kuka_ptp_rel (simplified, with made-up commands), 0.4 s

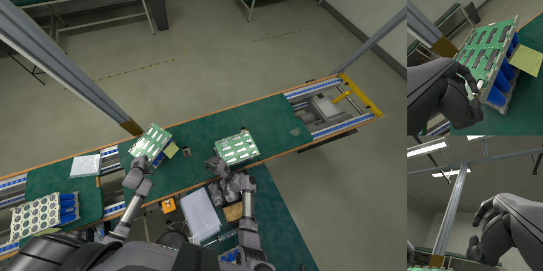R joints -11 -3 85 115 -75 -94, 335 35 1106, 18 95 -24, 37 16 92, 7, tips 16 31 108, 22 62 109, 5 43 74, -11 40 66, -27 38 59. L joints -31 13 101 -18 -42 52, 280 389 957, 0 -1 -100, -85 -53 1, 2, tips 16 -34 108, 22 -59 109, 5 -44 74, -11 -40 66, -27 -38 59. Torso joints 742. Base. Camera 215 11 1829, 35 7 -93, 20 -98 0

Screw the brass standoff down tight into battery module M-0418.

R: PTP_REL {A1 -0.02, A2 -0.05, A3 -0.01, A4 -0.03, A5 -0.01, A6 -0.02}
R: GRIP(7.3)
L: PTP_REL {A1 10.34, A2 -8.75, A3 -6.08, A4 -13.08, A5 -28.73, A6 35.90}
L: GRIP(2.7)
